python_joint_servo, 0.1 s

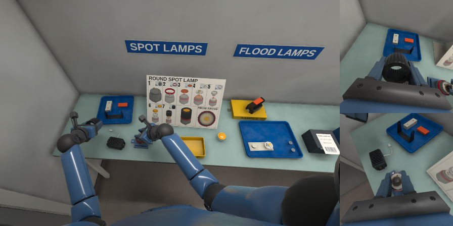R joints -27 8 84 25 -53 143, 530 97 95, 40 58 -71, 82 -57 0, 28. L joints 20 0 102 24 -57 149, 583 315 156, 76 -9 -64, -12 -99 0, 58. Torso joints 772. Base. Camera 102 -9 887, 56 -7 -82, -13 -99 0
right.servo_j([-0.470, 0.136, 1.462, 0.434, -0.929, 2.500])
right.gripper.move(0.028)
left.servo_j([0.345, -0.004, 1.776, 0.421, -0.997, 2.593])
left.gripper.move(0.058)
torso.move(0.772)
base.move(0.000, 0.000, 0.000)

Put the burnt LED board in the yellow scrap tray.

right.servo_j([-0.468, 0.136, 1.452, 0.439, -0.921, 2.492])
left.servo_j([0.345, -0.004, 1.777, 0.421, -0.997, 2.593])
left.gripper.move(0.048)
